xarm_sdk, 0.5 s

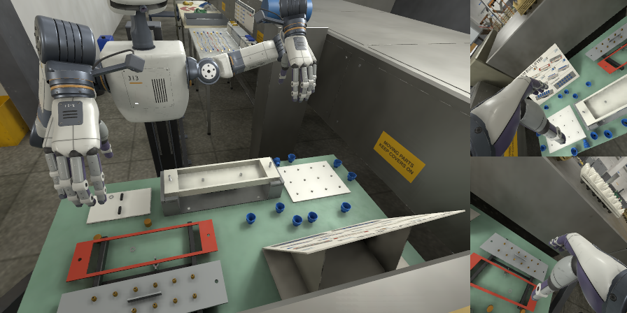R 651 -52 373, 0 0 -100, 100 0 0, 96, tips 15 -12 123, 21 106 124, 4 106 125, -13 107 122, -28 104 102. L 404 422 400, 0 0 -100, -100 0 0, 96, tips 15 12 123, 21 -106 124, 4 -106 125, -13 -107 122, -28 -104 102. Base. Camera 1001 97 690, -73 21 -65, 24 97 5
right.set_servo_cartesian([651.4, -52.3, 373.0, -179.8, 0.0, 90.0])
right.set_gripper_position(850)
right.move_thumb(14.9, -12.0, 123.1)
right.move_index(21.1, 105.6, 124.2)
right.move_middle(3.9, 106.3, 125.3)
right.move_ring(-12.6, 106.7, 121.6)
right.move_little(-28.1, 104.4, 102.2)
left.set_servo_cartesian([404.3, 422.0, 400.1, 179.8, 0.0, -90.1])
left.set_gripper_position(850)
left.move_thumb(15.0, 12.0, 123.1)
left.move_index(21.1, -105.7, 124.2)
left.move_middle(4.0, -106.2, 125.3)
left.move_ring(-12.5, -106.9, 121.5)
left.move_little(-28.1, -104.4, 102.2)
base.move(0.0, 0.0, 0.0)

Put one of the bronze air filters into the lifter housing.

right.set_servo_cartesian([648.2, -52.3, 375.0, -180.0, 0.0, 90.0])
left.set_servo_cartesian([401.0, 422.0, 401.3, 180.0, 0.0, -90.0])
base.move(10.3, 0.0, 0.0)
